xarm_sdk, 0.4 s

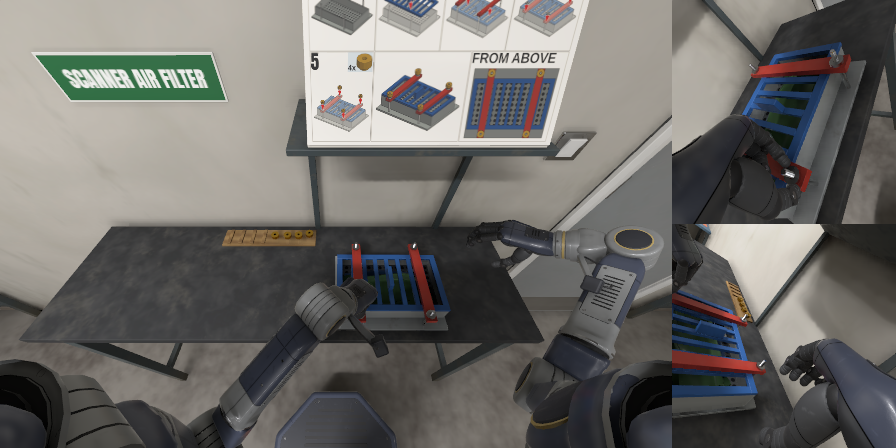R 453 -378 181, 21 31 -93, 53 76 38, 65, tips 15 7 124, 21 86 126, 4 87 125, -12 87 122, -28 89 109. L 336 -62 93, -1 1 -100, -76 65 1, 11, tips 14 -28 124, 15 -64 125, 7 -44 67, -10 -41 60, -21 -40 54. Base. Head 0 49. Camera 111 -2 685, 66 0 -75, 0 -100 0
right.set_servo_cartesian([453.1, -377.7, 181.3, 157.9, -0.3, 145.1])
right.set_gripper_position(572)
right.move_thumb(14.6, 6.9, 124.4)
right.move_index(20.7, 86.2, 125.6)
right.move_middle(4.2, 86.6, 125.2)
right.move_ring(-12.5, 86.8, 121.9)
right.move_little(-27.9, 89.1, 109.3)
left.set_servo_cartesian([335.8, -62.0, 93.1, 179.5, 0.0, -130.2])
left.set_gripper_position(100)
left.move_thumb(14.0, -27.6, 124.4)
left.move_index(15.4, -64.0, 125.1)
left.move_middle(6.8, -43.7, 67.4)
left.move_ring(-10.0, -41.3, 60.1)
left.move_little(-21.2, -40.2, 54.1)
base.move(0.0, 0.0, 0.0)
head.move(0.1, 48.7)

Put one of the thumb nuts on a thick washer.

right.set_gripper_position(570)
right.move_thumb(14.5, 6.4, 124.3)
right.move_index(20.7, 85.9, 125.6)
right.move_middle(4.3, 86.6, 125.1)
right.move_ring(-12.5, 86.6, 121.8)
right.move_little(-27.9, 89.5, 109.0)
left.set_gripper_position(218)
left.move_thumb(15.0, -19.6, 124.4)
left.move_index(15.7, -74.3, 125.1)
left.move_middle(5.8, -43.6, 72.9)
left.move_ring(-10.0, -39.3, 63.1)
left.move_little(-21.2, -40.2, 57.1)
base.move(0.0, -0.1, 0.0)
